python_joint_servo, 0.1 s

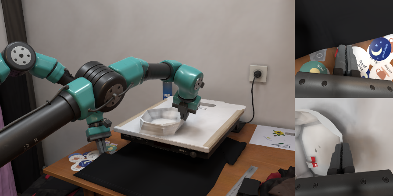R joints -5 67 35 -2 59 -14, 903 -181 192, 33 33 -89, 31 -92 -23, 2. L joints -5 63 74 14 53 -111, 695 98 27, -18 -50 -85, -95 32 1, 2. Camera -8 -841 602, 70 66 -29, 68 -73 -3
right.servo_j([-0.090, 1.173, 0.615, -0.026, 1.021, -0.236])
right.gripper.move(0.002)
left.servo_j([-0.087, 1.091, 1.296, 0.237, 0.932, -1.929])
left.gripper.move(0.002)

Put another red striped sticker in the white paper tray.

right.gripper.move(0.004)
left.servo_j([-0.080, 1.059, 1.300, 0.231, 0.960, -1.927])
left.gripper.move(0.000)
